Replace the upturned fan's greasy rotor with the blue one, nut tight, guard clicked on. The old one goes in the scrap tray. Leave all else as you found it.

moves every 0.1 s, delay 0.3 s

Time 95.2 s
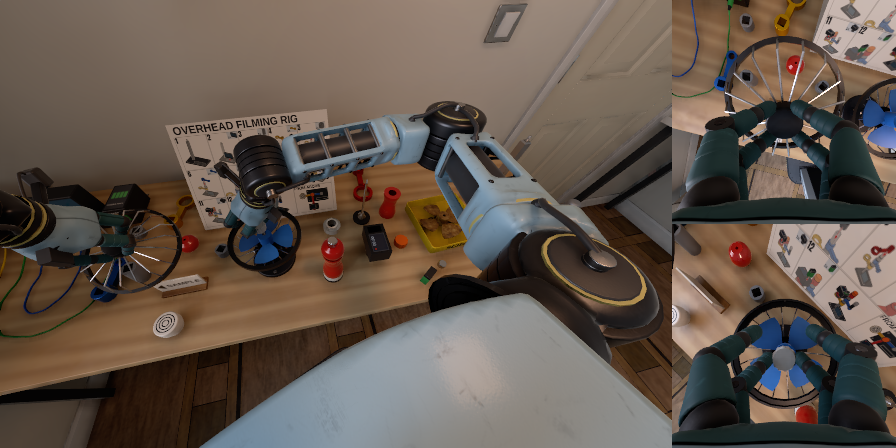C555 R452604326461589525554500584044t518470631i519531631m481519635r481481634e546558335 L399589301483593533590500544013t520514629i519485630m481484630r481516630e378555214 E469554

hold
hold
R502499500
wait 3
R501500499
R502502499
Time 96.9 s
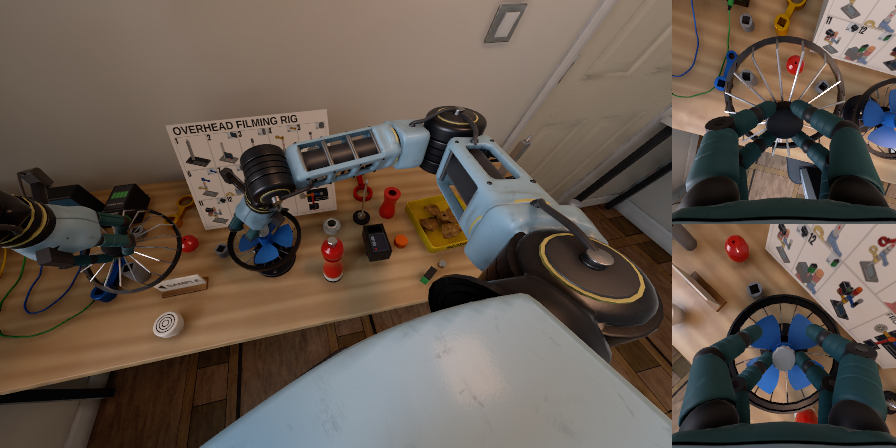C555 R452607326461588525554500584044t518470631i519531631m481519635r481481634e547559334 L399589301483593533590500544013t520514629i519485630m481484630r481516630e378555214 E469554

hold
hold
hold
hold
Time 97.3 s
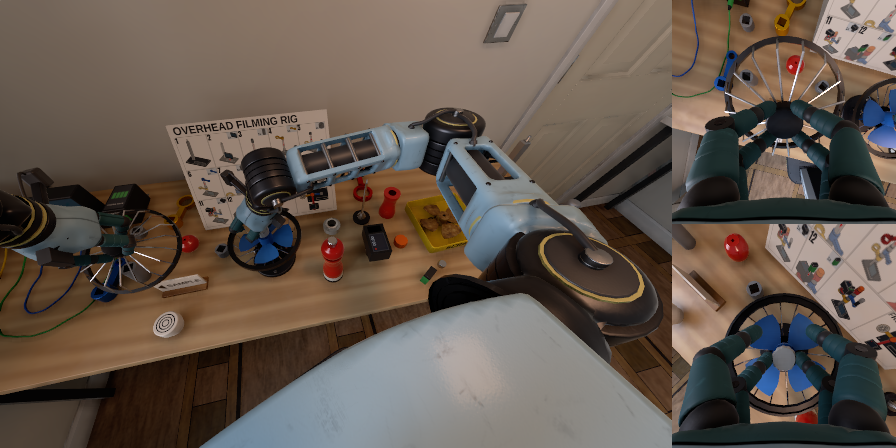C555 R452608326461588525554500584044t518470631i519531631m481519635r481481634e547560335 L399589301483593533590500544013t520514629i519485630m481484630r481516630e378555214 E469554

hold
Rm500488497r500512497
Rm500495499r500505499
Ri500501500m500501500r500499500
R502500499499500499500t500497500i500503500m500503500r500497500
R502500499497500496500t500501500i500499500
R503501499494500491500t500504500i500496500
R503502498491500485500t500505500i500495500m500503499r500497499
R503503498488499480500i500496500m500509497r500492498
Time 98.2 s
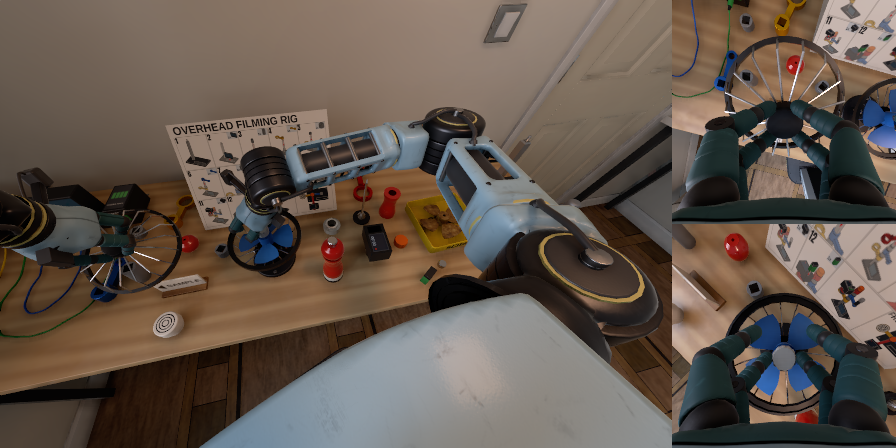C555 R452608326461589525554500584046t518469631i519531631m481521635r481479634e547560334 L399589301483593533590500544013t520514629i519485630m481484630r481516630e378555214 E469554

R503504497487493477500m500508497
R503503497488485476500m500504498r500497498
R504503497491473478500m500499499
R503502497493461482500r500502499
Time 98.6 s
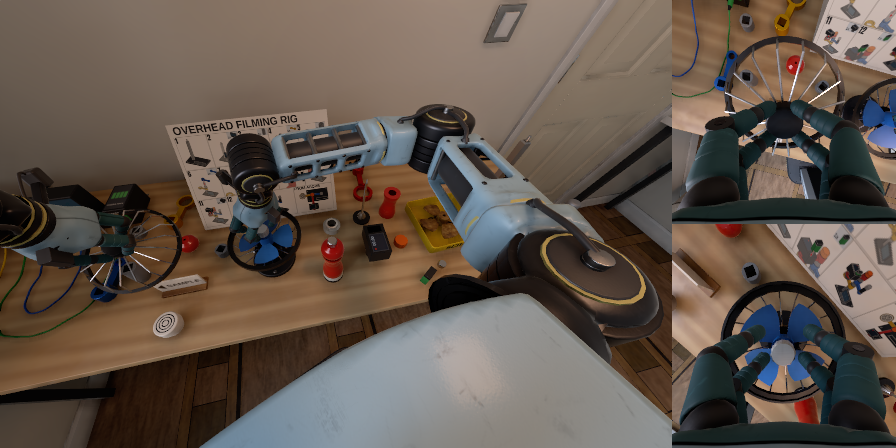C555 R453609326476596515553500585038t518473631i519527632m481526633r481474633e542559334 L399589301483593533590500544013t520514629i519485630m481484630r481516630e378555214 E469554

R503501498496448488500m500498499
R502500499498438494500m500498499
R502500499500431498500
R502500500500428499500
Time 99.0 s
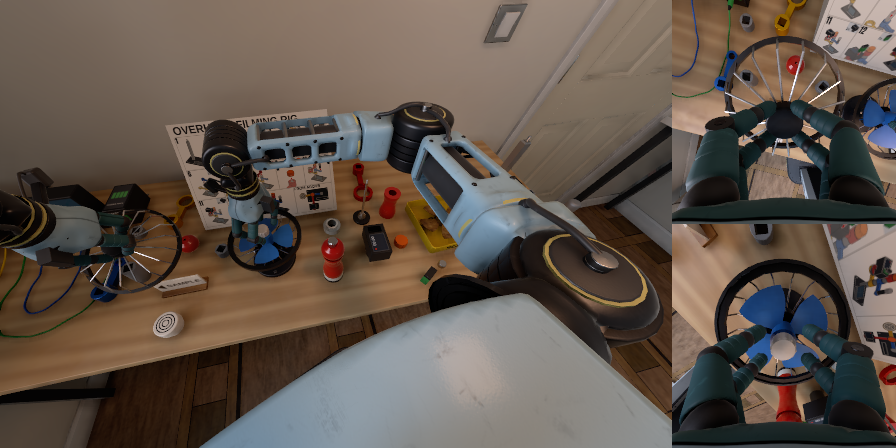C555 R455610325495600503531499595037t518474631i519527632m481528632r481473632e533557333 L399589301483593533590500544013t520514629i519485630m481484630r481516630e378555214 E469554

R501499499500427500500
R501499500500427500500
R501499499500427500500
R501500499500430500500
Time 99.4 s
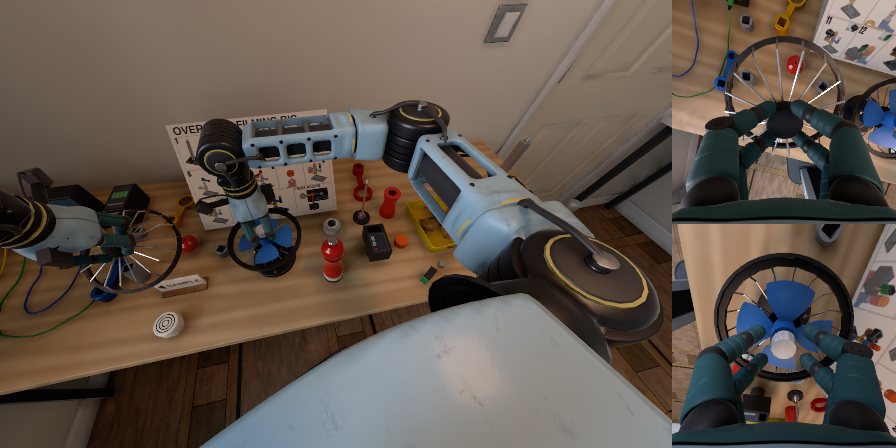C555 R455611324500600500462500593037t518474631i519527632m481526631r481473632e531556333 L399589301483593533590500544013t520514629i519485630m481484630r481516630e378555214 E469554

R501500499500449500500
R501500500500470500500
hold
hold
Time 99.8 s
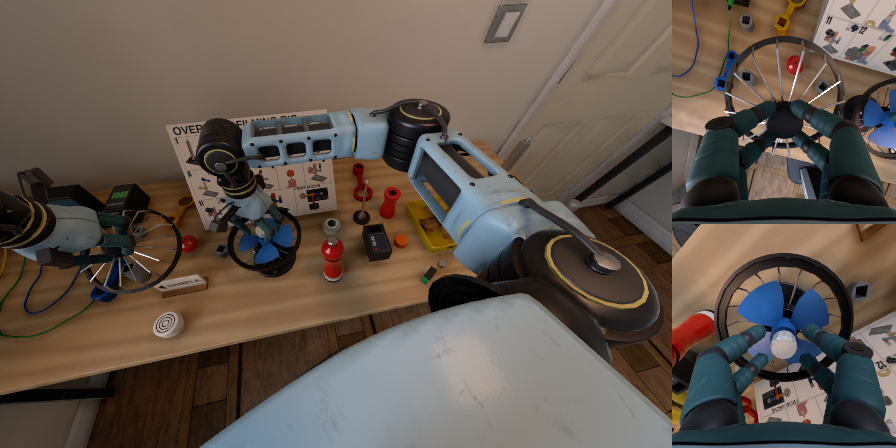C555 R455611324500600500405500530037t518474631i519527632m481526631r481473632e531556333 L399589301483593533590500544013t520514629i519485630m481484630r481516630e378555214 E469554

hold
R501499499
hold
hold
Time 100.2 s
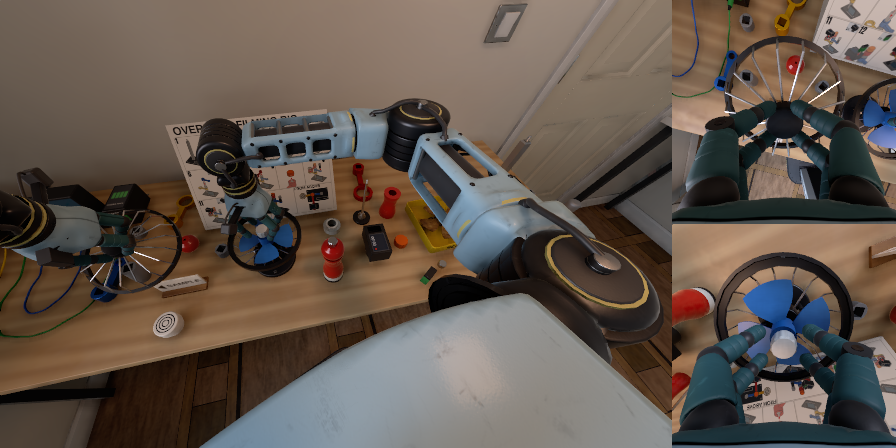C555 R455611324500600500401500513037t518474631i519527632m481526631r481473632e531556333 L399589301483593533590500544013t520514629i519485630m481484630r481516630e378555214 E469554

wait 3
Rt500505500i500494499m500495500r500506499
hold
Rt500505500i500494500r500506500
R501500499500501500500t500505500i500495500m500495500r500505500
Rt500505500i500495500m500496500r500505500
Rt500505500i500495500m500496500r500505500
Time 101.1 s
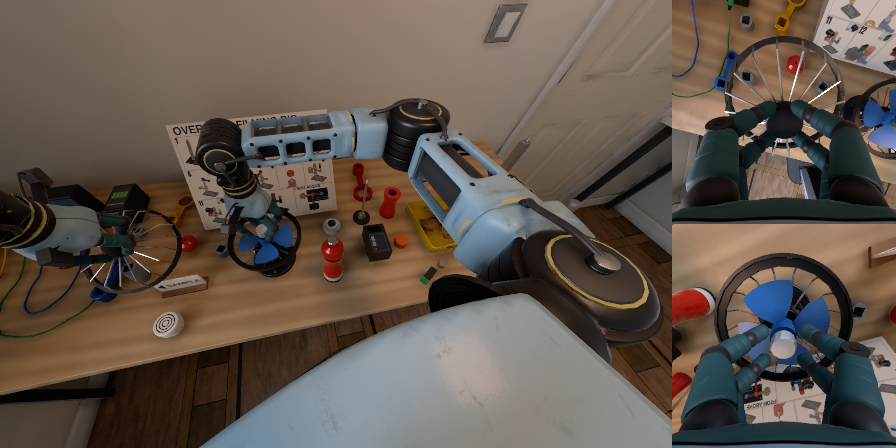C555 R455611324500600500401500513028t518478631i519522631m481522631r481478631e531556333 L399589301483593533590500544013t520514629i519485630m481484630r481516630e378555214 E469554

Rt500505500i500495500m500496500r500505500
Rt500505500i500495500m500496500r500505500
Rt500505500i500495500m500496500r500505500
Rt500505500i500495500m500496500r500505500
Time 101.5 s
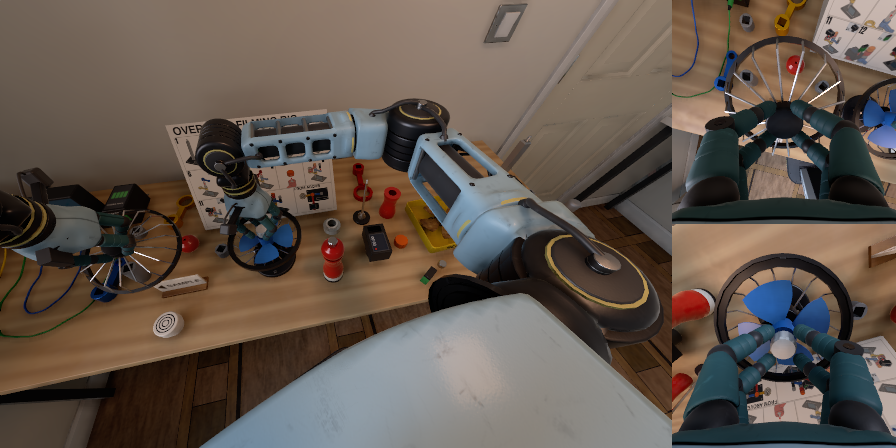C555 R455611324500600500401500514017t518484631i519517631m481518631r481483631e531556333 L399589301483593533590500544013t520514629i519485630m481484630r481516630e378555214 E469554

Rt500505500i500495500m500496500r500505500
R501499499500503500500t500505500i500495500m500496500r500505500
R501499499500517500500t500506500i500495500m500496500r500505500
R501500499500535500500i500495500m500495500r500506500
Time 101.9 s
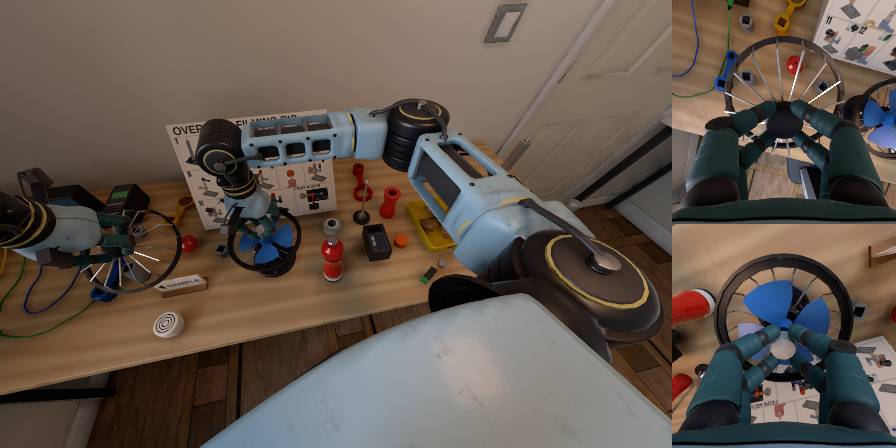C555 R455611324500600500401500514007t518489631i519512631m481514631r481488631e531556333 L399589301483593533590500544013t520514629i519485630m481484630r481516630e378555214 E469554

R501500499500554500500m500495500
R501500499500568501500m500495500
R501500499501576501500t500504498i500496498m500497499r500504498
R501500499501580500500t500507497i500491496m500493497r500509496
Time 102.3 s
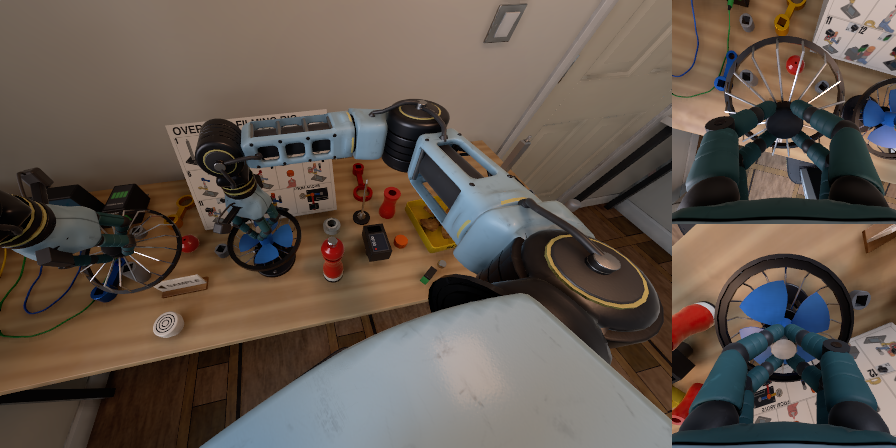C555 R455611324500600500404500528000t519493632i519508632m481510631r481492632e531556333 L399589301483593533590500544013t520514629i519485630m481484630r481516630e378555214 E469554

R501500500500582500500t500509495i500487494m500489494r500513494
R501500500500582500500t500512494i500483492m500484492r500516492
R501500500500583501500
R501500500501582501500
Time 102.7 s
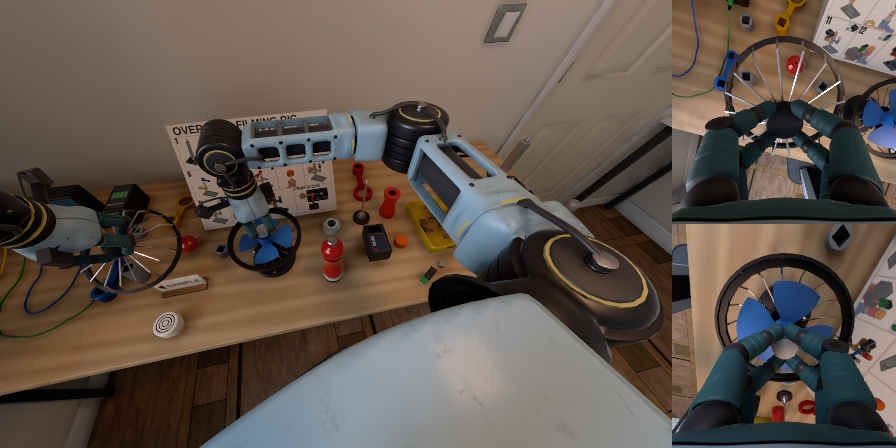C555 R455611324500600500461500592000t519494632i519507632m481508632r481494631e531557333 L399589301483593533590500544013t520514629i519485630m481484630r481516630e378555214 E469554

R501499499501582501500m500488494
R501499499500582500500t499508496
R501499499500583500500i500487493
R501499499500583500500
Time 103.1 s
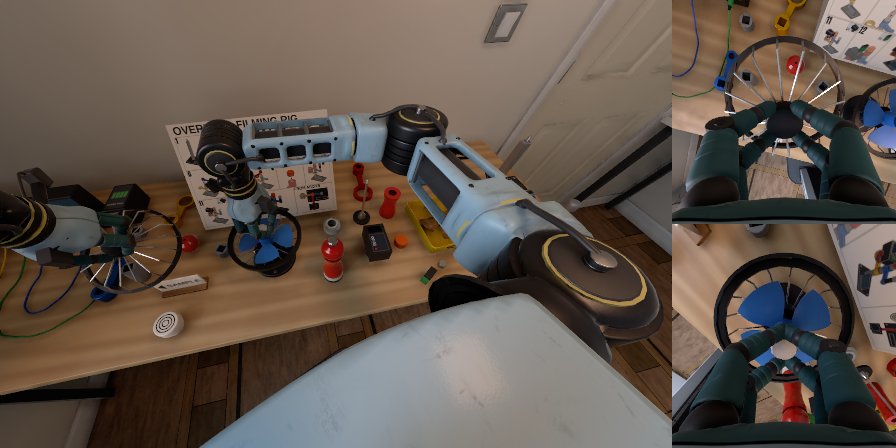C555 R455611324500600500547500588000t520497630i519504631m481506630r481497630e531558333 L399589301483593533590500544013t520514629i519485630m481484630r481516630e378555214 E469554

R501500499500582500500e500499500
R501500499500582500500
R501500499500582500500
R501500499501582500500
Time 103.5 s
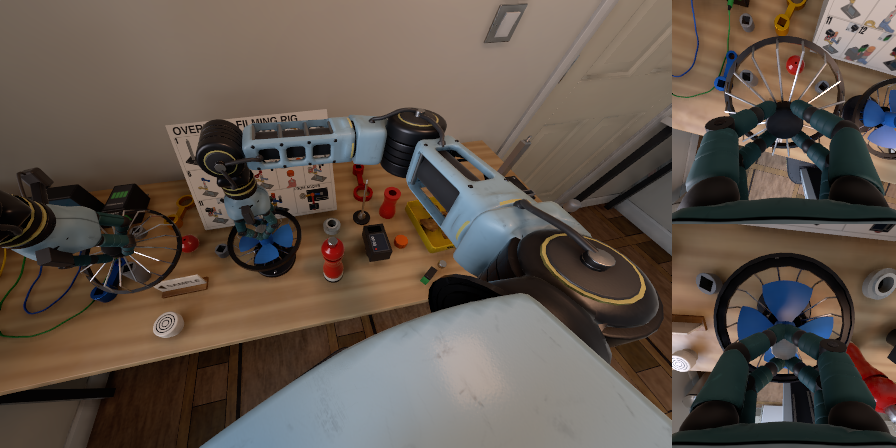C555 R455611324500600500598500518000t520497630i519504631m481506630r481497630e531559332 L399589301483593533590500544013t520514629i519485630m481484630r481516630e378555214 E469554

R501500499501582500500i500486493
R501500499501582500500
R501500499500583501500
R501500499500583501500
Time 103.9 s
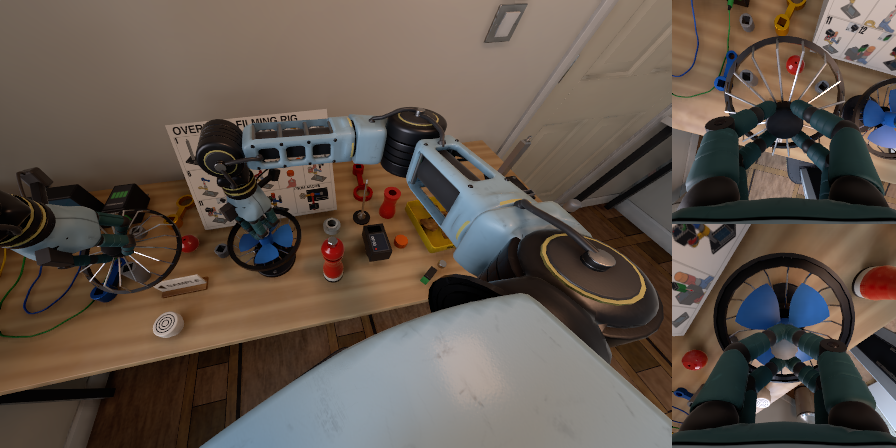C555 R455611324500600500576500434000t520497630i519504631m481506630r481497630e531559332 L399589301483593533590500544013t520514629i519485630m481484630r481516630e378555214 E469554

R501500499500583501500
R501500499500582500500
R501500499500582500500
R501500499500578500500m500488494
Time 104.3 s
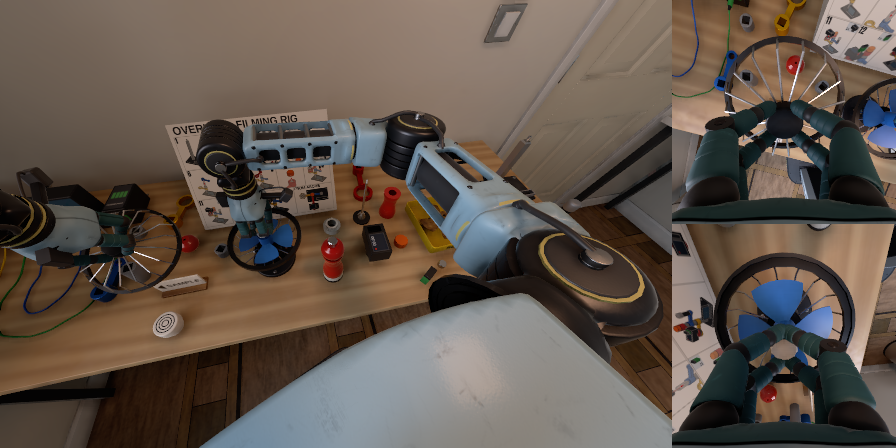C555 R455611324500600500496500400000t520497630i519504631m481505630r481497630e531560332 L399589301483593533590500544013t520514629i519485630m481484630r481516630e378555214 E469554

R501500499500557501500
R501500499500533501500
hold
R501500499500505500500t499507497i500488494m500490495r500511494
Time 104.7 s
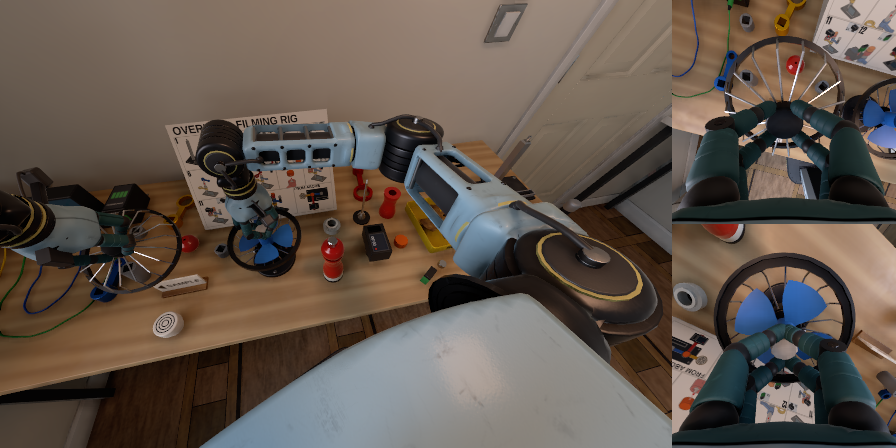C555 R455611324500600500421500439000t520497630i519504631m481505630r481497630e531562332 L399589301483593533590500544013t520514629i519485630m481484630r481516630e378555214 E469554

Rt499506497i500490495m500492496r500509495
hold
Rt499507497i500489495m500491496r500510495
Ri500489494m500490495r500511495
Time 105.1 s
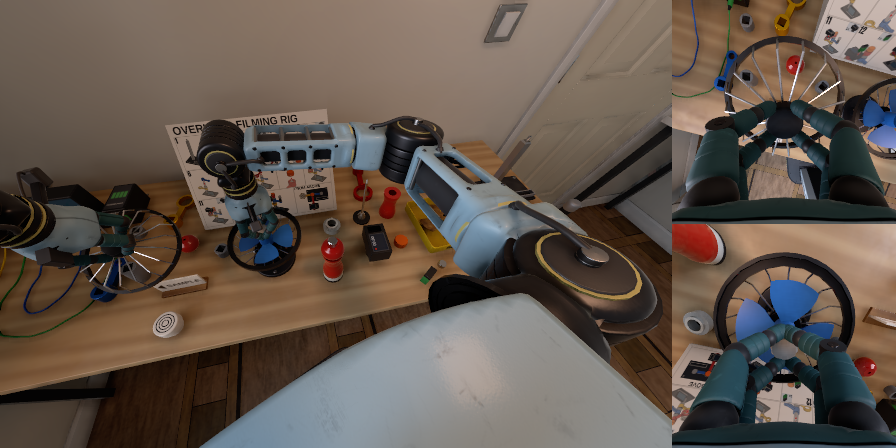C555 R455611324500600500410500455000t520497630i519504631m481505630r481497630e531562332 L399589301483593533590500544013t520514629i519485630m481484630r481516630e378555214 E469554

R501499499t499502498i500494496m500495497r500505497
R501499499500496500500t499493500i500504499m500504500r500495500
R501498499500478500500t499488501i500511501m500510501r500488501
R501498499500457500500t499487501i500512501m500511501r500488501
R501498499500437500500t499490501i500512501m500510501r500488501
R501499499500426500500t500496500i500506500m500504500r500494500
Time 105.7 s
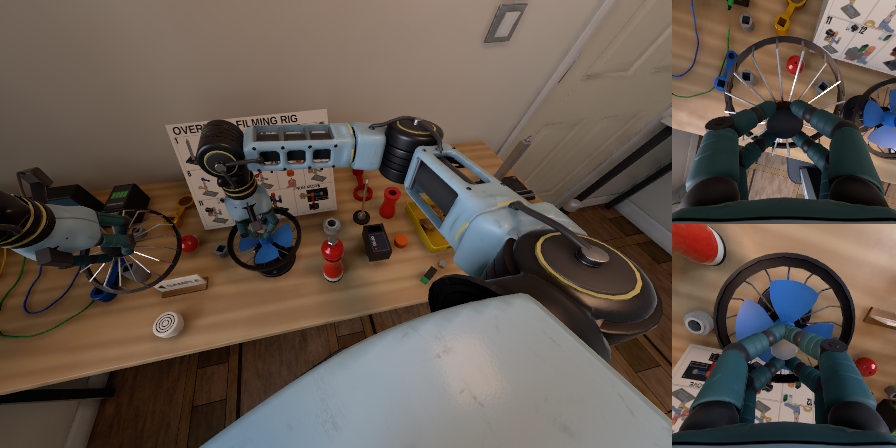C555 R455611324500600500410500456000t520497630i519504630m481506630r481496630e531562332 L399589301483593533590500544013t520514629i519485630m481484630r481516630e378555214 E469554

R501499500500421500500t499500500i500501500m500501500r500499500
R501499500500419500500t500501500m500499500
R501499500500418500500t500501500
R501499499500418500500
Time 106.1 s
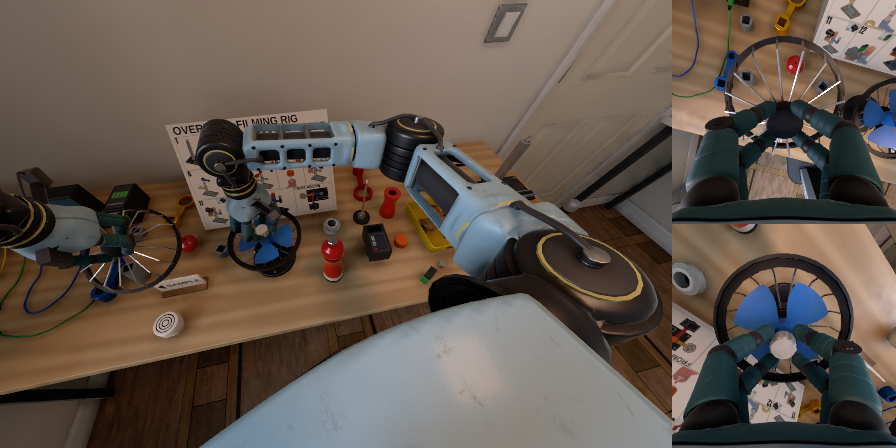C555 R455611324500600500440500420017t519483631i519516631m481517631r481483631e531561332 L399589301483593533590500544013t520514629i519485630m481484630r481516630e378555214 E469554

R501500499500418500500
R501500499500418500500
R501500499500418500500
R501499499500418500500
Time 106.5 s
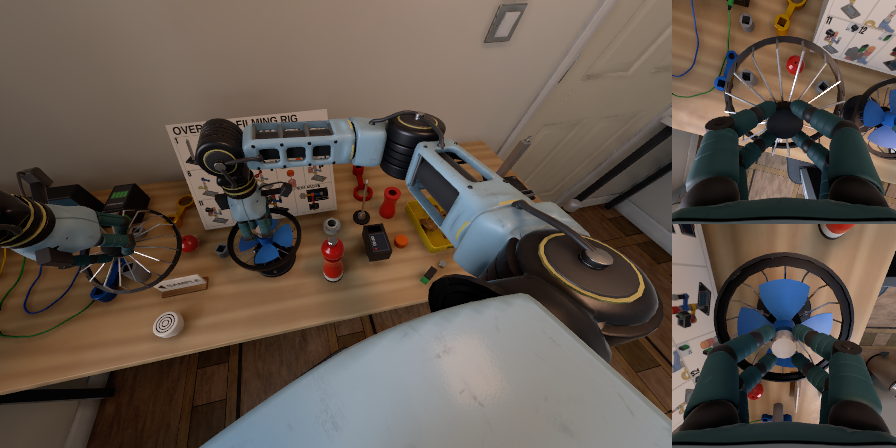C555 R455611324500600500523500403017t518483631i519516631m481516631r481484631e531560332 L399589301483593533590500544013t520514629i519485630m481484630r481516630e378555214 E469554

R502499500500418500500
R502499500500418500500
R502499500500418500500
R501499499500418500500
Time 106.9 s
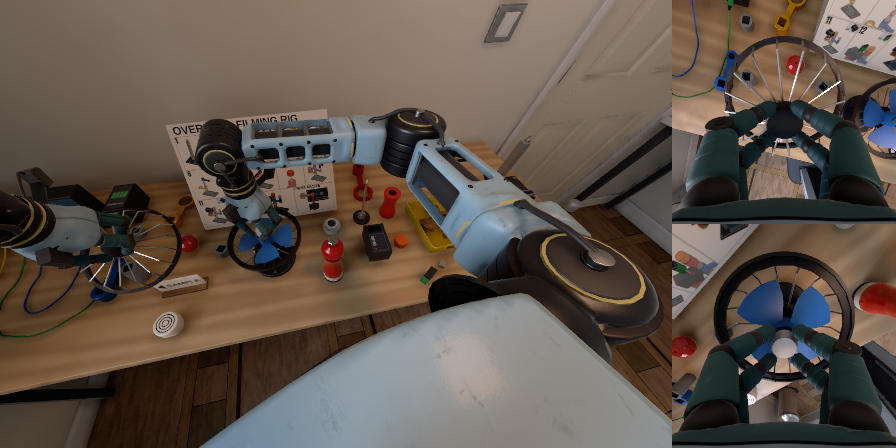C555 R455611324500600500590500457016t518484631i519516631m481516631r481484631e531559333 L399589301483593533590500544013t520514629i519485630m481484630r481516630e378555214 E469554

R501500499500418500500
R501500499500418500500
R501500499500418500500
R501499500500418500500
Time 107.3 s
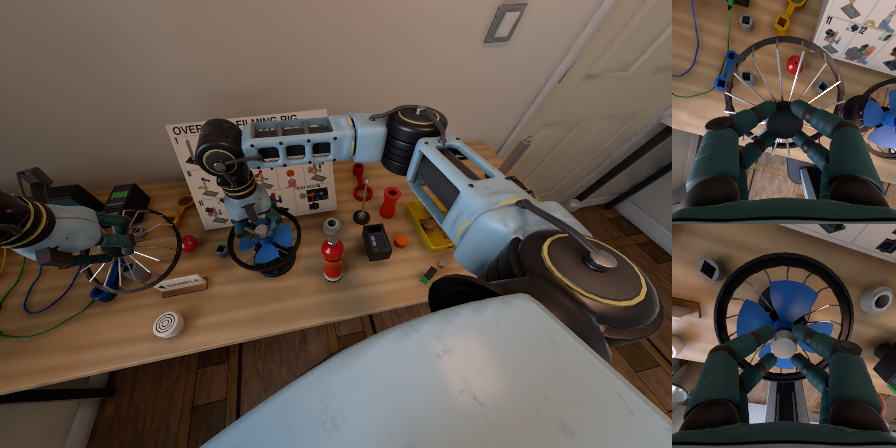C555 R455611324500600500585500553016t518484631i519516631m481516631r481484631e531558333 L399589301483593533590500544013t520514629i519485630m481484630r481516630e378555214 E469554

R501499500500418500500
R501499500500417500500
R501500500500417500500
R501500499500418500500
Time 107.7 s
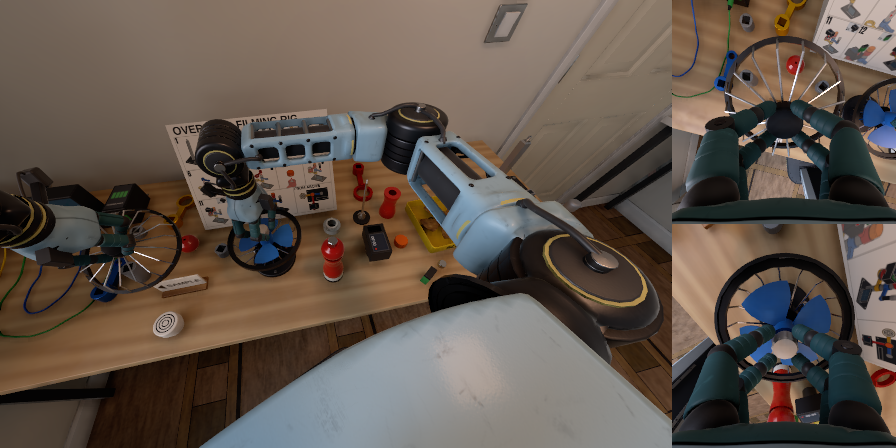C555 R455611324500600500511500599016t518484631i519516631m481516631r481484631e531557333 L399589301483593533590500544013t520514629i519485630m481484630r481516630e378555214 E469554

R502499499500418499500
R502499499500422499500
R501499500500443499500
R501500499500467500500
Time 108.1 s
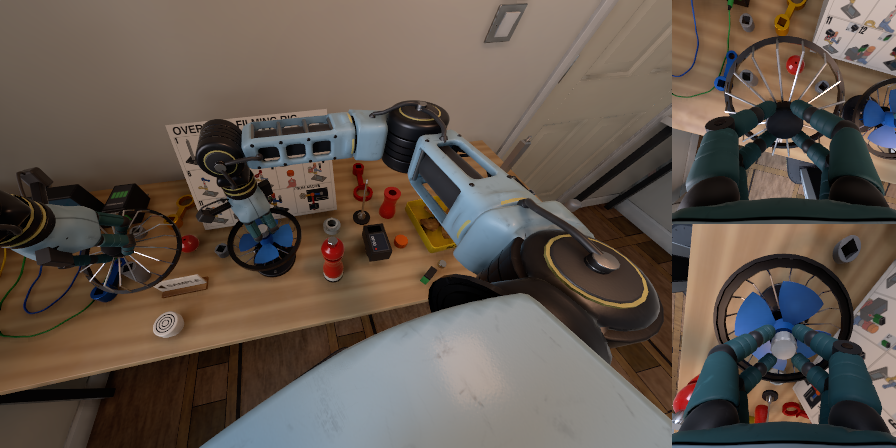C555 R455611324500600500437500578016t518484631i519516631m481516631r481484631e531556333 L399589301483593533590500544013t520514629i519485630m481484630r481516630e378555214 E469554

hold
hold
hold
hold
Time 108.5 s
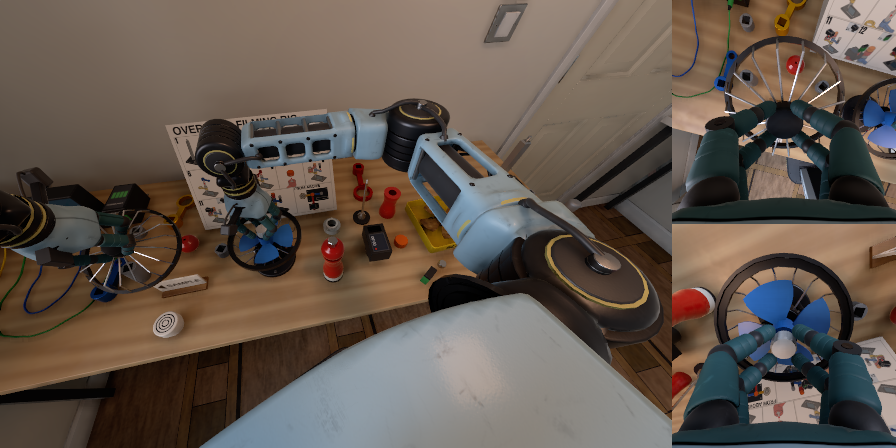C555 R455611324500600501400500510016t518484631i519516631m481516631r481484631e531556333 L399589301483593533590500544013t520514629i519485630m481484630r481516630e378555214 E469554

Rt500505500i500495500m500495500r500506500
hold
Rt500505500i500495500m500495500r500506500
R501500500500503500500t500505500i500495500m500495500r500506500
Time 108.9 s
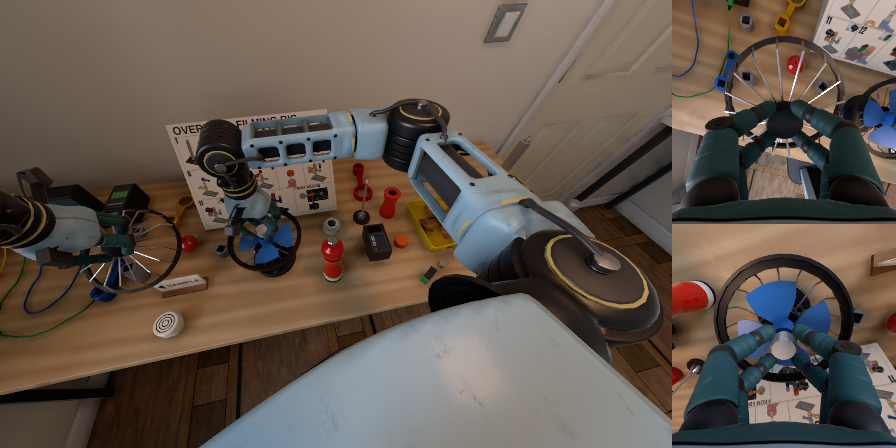C555 R455611324500600501400500506016t518484631i519516631m481516631r481484631e531556333 L399589301483593533590500544013t520514629i519485630m481484630r481516630e378555214 E469554

R501500500500521500500t500505500i500495500m500499500r500501500
R501500500500541500500t500505500i500495500m500501500
R501499499500560500500m500498499r500502499
R501499499500572501500t500504498i500494497m500492497r500509497
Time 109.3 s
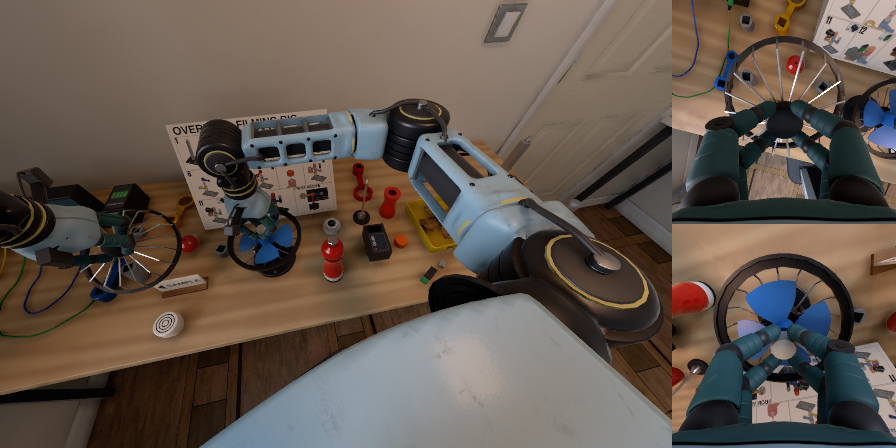C555 R455611324500600500400500508004t518490631i519510631m481511631r481490632e531556333 L399589301483593533590500544013t520514629i519485630m481484630r481516630e378555214 E469554

R501499500500578501500t500508496i500489494m500486494r500514494
R501499500500581501500t500510495i500486492m500483493r500517492
R501499500500582501500r500515493
R501499499500582500500m500487494
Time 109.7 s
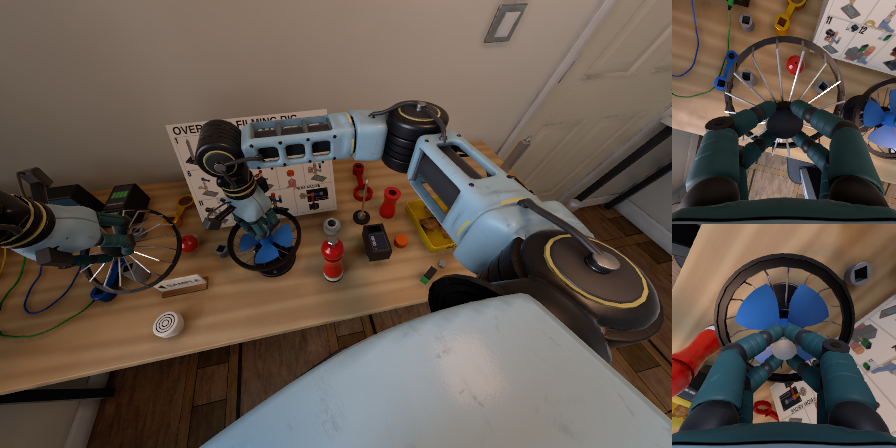C555 R455611324500600500424500565000t519493631i519506631m481509631r481492631e531556333 L399589301483593533590500544013t520514629i519485630m481484630r481516630e378555214 E469554

R501499499500582500500i500487494
R501499499500582500500m500487494e500498500
R501499499501583500500
R501499499501583500500
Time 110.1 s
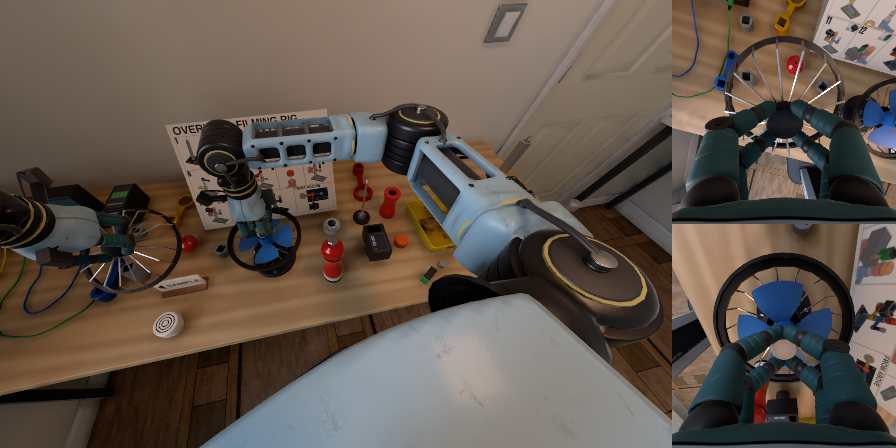C555 R455611324500600500502500600000t519494631i519506630m481507630r481495630e531557333 L399589301483593533590500544013t520514629i519485630m481484630r481516630e378555214 E469554

R501499499501583500500
R501499499500582501500
R501499499500582501500
R501499499500582501500
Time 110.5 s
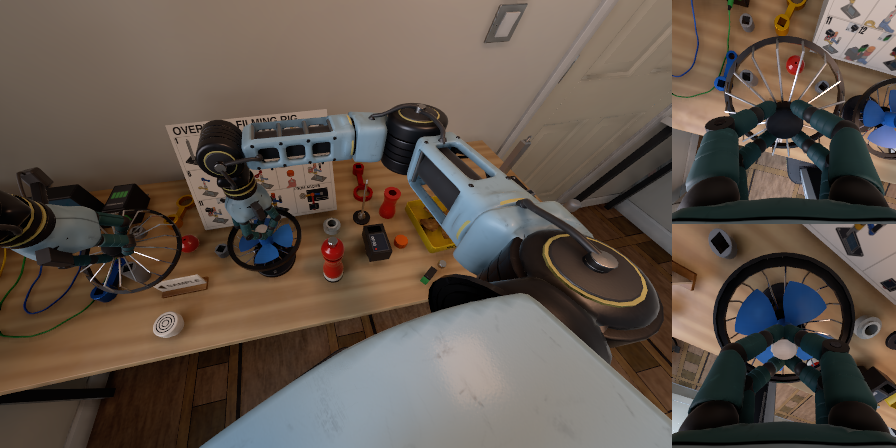C555 R455611324500600500573500569000t519494631i519506630m481507630r481495630e531557333 L399589301483593533590500544013t520514629i519485630m481484630r481516630e378555214 E469554

R501499499500582500500
R501499499500582500500
R501499499500582500500
R501499499500582500500
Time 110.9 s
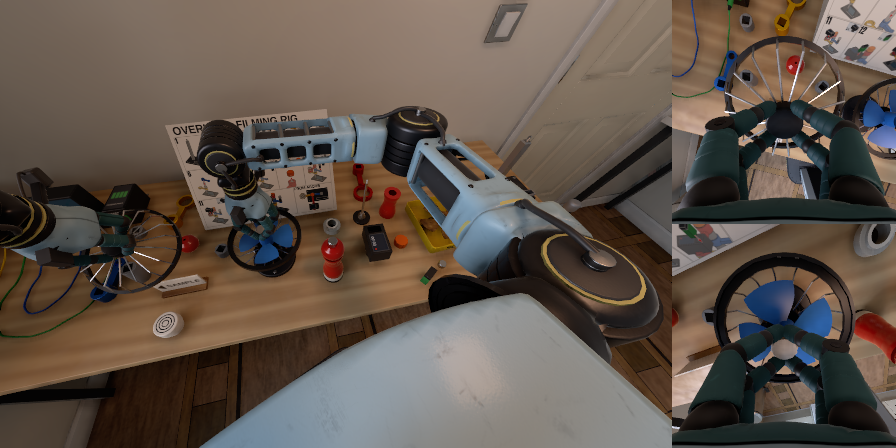C555 R455611324500600500599500487000t519494631i519506630m481507630r481495630e531558332 L399589301483593533590500544013t520514629i519485630m481484630r481516630e378555214 E469554

R501499499500583500500
R501499499500583500500
R501499499500583500500
R501499499500582500500
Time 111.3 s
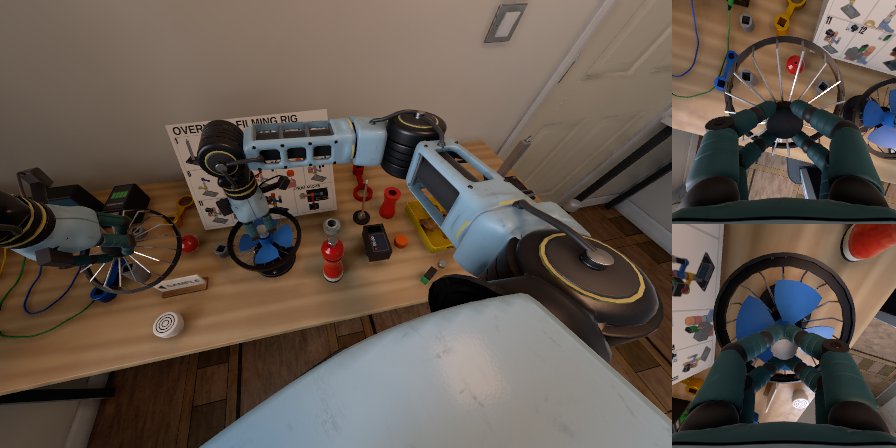C555 R455611324500600500552500414000t519494631i519506630m481507630r481495630e531560332 L399589301483593533590500544013t520514629i519485630m481484630r481516630e378555214 E469554

R501499499500582500500
R501499499500578500500
R501499499500557500500
R501499499500533500500
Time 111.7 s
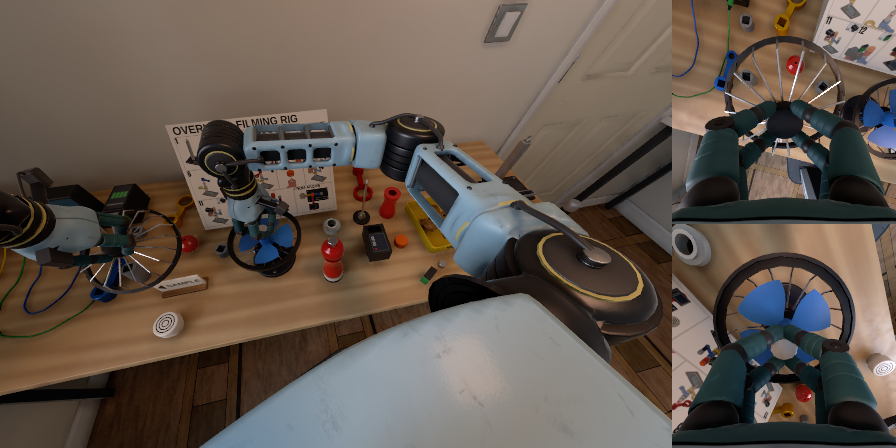C555 R455611324500600500455500411000t519494631i519506630m481507630r481495630e531561332 L399589301483593533590500544013t520514629i519485630m481484630r481516630e378555214 E469554

hold
hold
hold
hold
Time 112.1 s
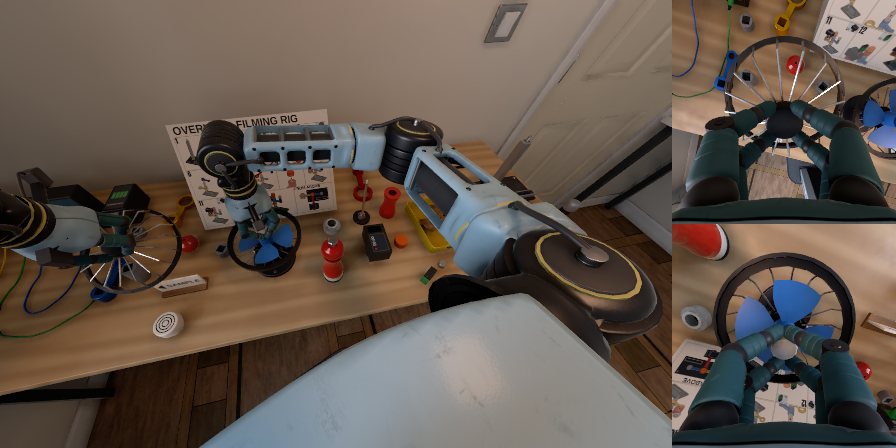C555 R455611324500600500412500452000t519494631i519506630m481507630r481495630e531563332 L399589301483593533590500544013t520514629i519485630m481484630r481516630e378555214 E469554

hold
R501499499500497500500t500504497i500493496m500492496r500508496
R501499499500480500500t500496499i500503499m500502499r500497499
R501499499500460500500t500491501i500510501m500508501r500490501
R501498499500440500500t500491501i500510501m500509501r500489501
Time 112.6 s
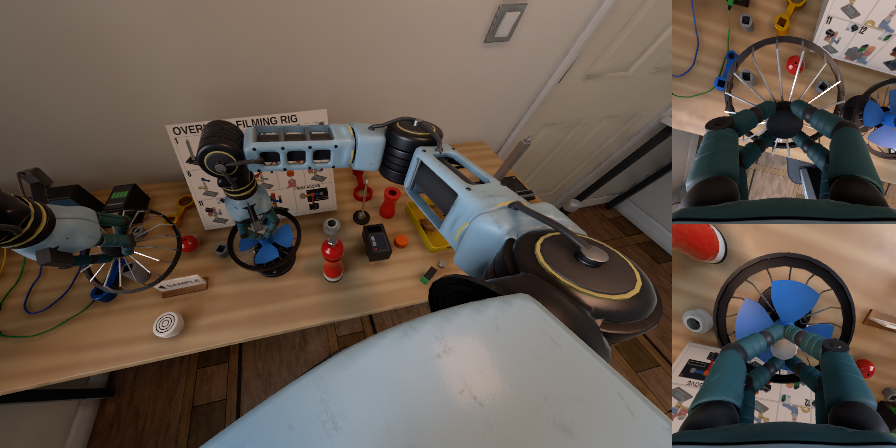C555 R455611324500600500411500453000t519494631i519506630m481507630r481495630e531563332 L399589301483593533590500544013t520514629i519485630m481484630r481516630e378555214 E469554

R501499499500428500500i500510501m500509501r500490501
R501499499500422500500i500504500r500496500
R501500500500419500500i500501500m500502500
R501499500500418500500r500501500
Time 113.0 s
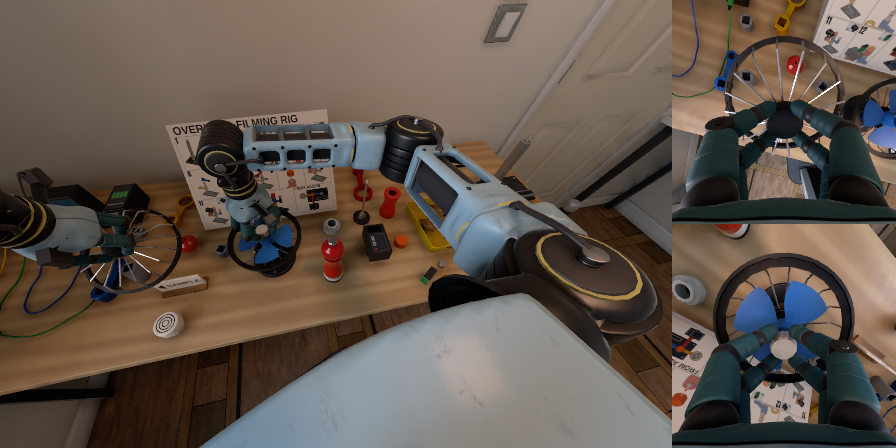C555 R455611324500600500439500420013t519485631i519514631m481514631r481486631e531562332 L399589301483593533590500544013t520514629i519485630m481484630r481516630e378555214 E469554

R501499500500418500500m500499500
R501499499500418500500
R501500499500418500500
R501500499500418500500
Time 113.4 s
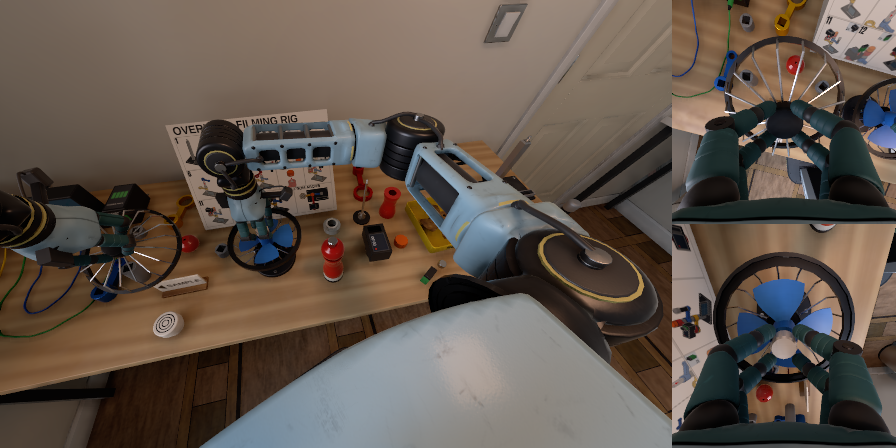C555 R455611324500600500522500403017t519484631i519517631m481517631r481483631e531561332 L399589301483593533590500544013t520514629i519485630m481484630r481516630e378555214 E469554

R501499499500418500500
R502499499500418500500
R502499500500417500500
R502500500500417500500
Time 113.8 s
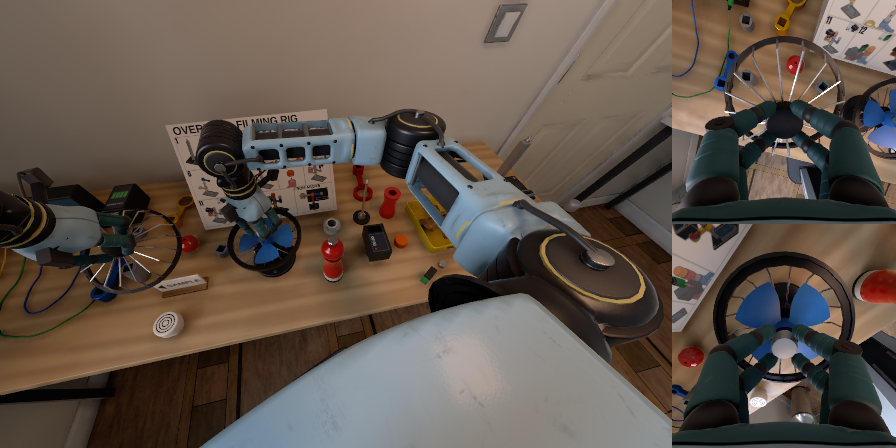C555 R455611324500600500590500456016t519484631i519516631m481516631r481484631e531559332 L399589301483593533590500544013t520514629i519485630m481484630r481516630e378555214 E469554

R501499500500418500500
R501499499500418500500
R501499499500418500500
R501500499500418500500
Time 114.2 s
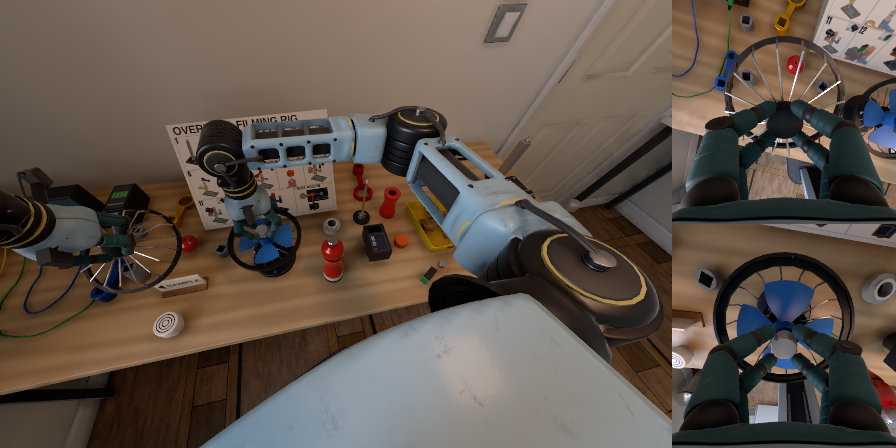C555 R455611324500600500590500543016t519484631i519516631m481516631r481484631e531558333 L399589301483593533590500544013t520514629i519485630m481484630r481516630e378555214 E469554

R501500500500418500500
R501500500500418500500
R501499500500418500500
R501499499500418500500
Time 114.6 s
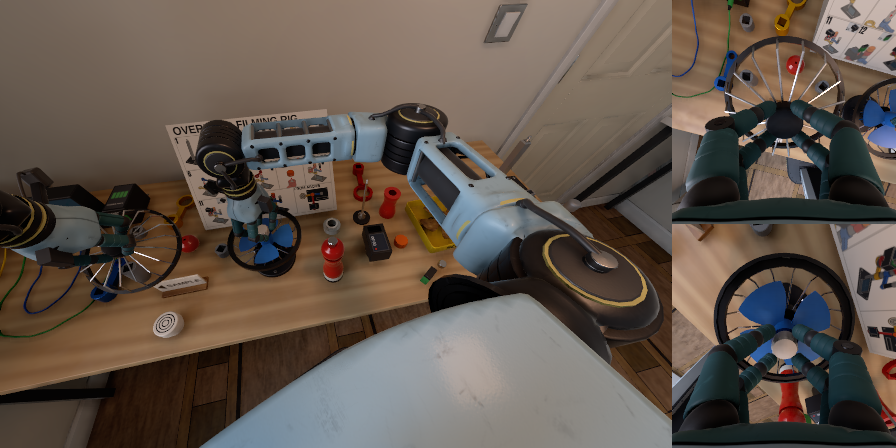C555 R455611324500600500523500597016t519484631i519516631m481516631r481484631e531557333 L399589301483593533590500544013t520514629i519485630m481484630r481516630e378555214 E469554

R501499499500418500500
R502499499500418499500
R502499500500422499500
R501500500500442499500
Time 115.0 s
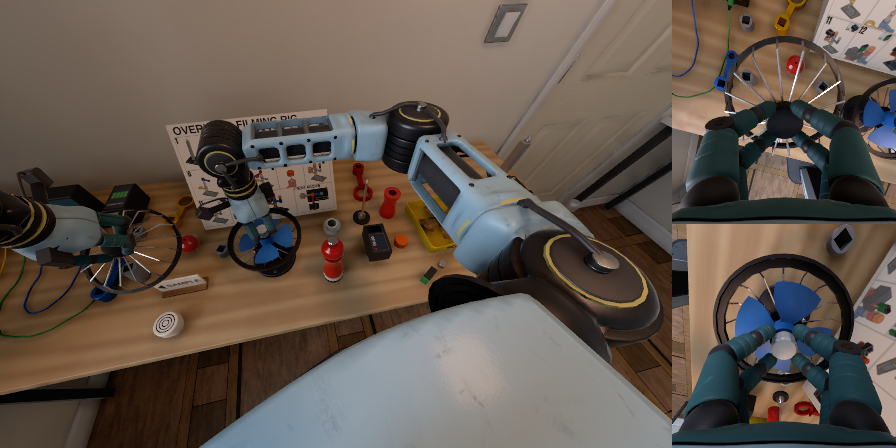C555 R455611324500600500447500585016t519484631i519516631m481516631r481484631e531557333 L399589301483593533590500544013t520514629i519485630m481484630r481516630e378555214 E469554

hold
R501500499
hold
hold
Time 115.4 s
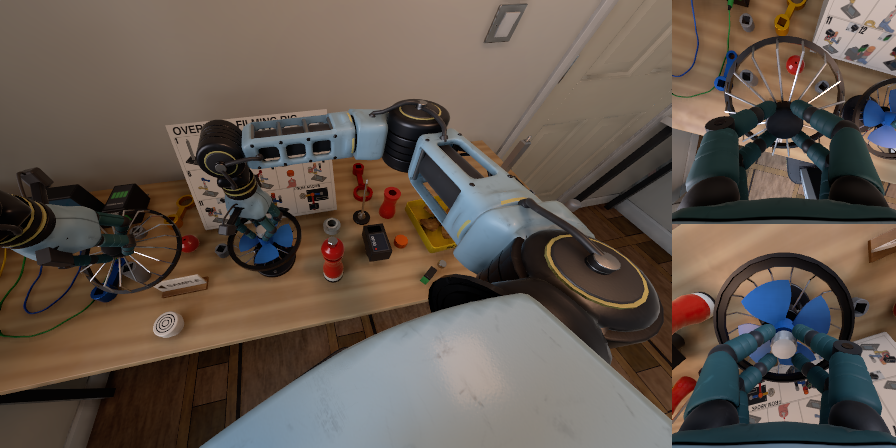C555 R455611324500600500401500513016t519484631i519516631m481516631r481484631e531556333 L399589301483593533590500544013t520514629i519485630m481484630r481516630e378555214 E469554

hold
Rt500505500i500495500m500495500r500505500
hold
Rt500505500i500495500r500505500
R501500500500503500500t500505500i500495500m500495500r500506500
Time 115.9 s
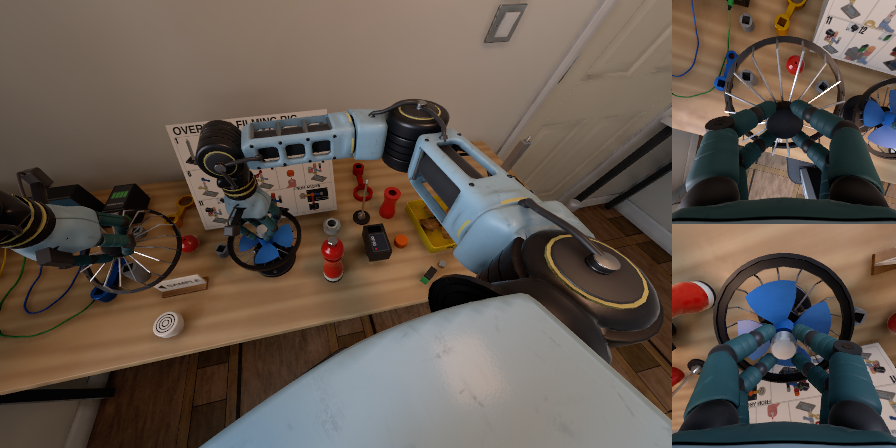C555 R455611324500600500400500506016t519484631i519516631m481516631r481484631e531556333 L399589301483593533590500544013t520514629i519485630m481484630r481516630e378555214 E469554

R501500500500520501500t500505500i500495500m500495500r500505500
R501500499500541501500t500505500i500495500m500495500r500506500
R501499499500560501500t500505500i500495500m500495500
R501499499500572500500t500502499i500497499m500497499r500503499
